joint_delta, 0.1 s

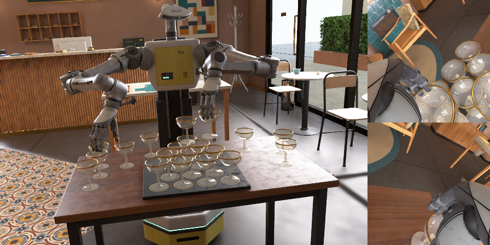R joints 52 61 -45 94 -138 86 -106, 679 -345 179, -1 0 -100, 81 -59 -1, 103, tips 9 -9 133, 25 110 136, 6 111 135, -11 111 131. L joints 66 48 -60 115 51 -74 54, 663 80 270, 0 1 -100, -90 43 0, 82, tips 11 -3 134, 25 -100 136, 6 -102 135, -11 -98 132. Torso joints 702. Base. Camera 1973 -174 609, -96 11 -27, 13 99 -6

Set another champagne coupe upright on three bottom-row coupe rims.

R484508504446486483518501t500500501i500500500m500500500r500500500 L526455492462494490508485t499476499i499513500m500507500r500503500 B500500500
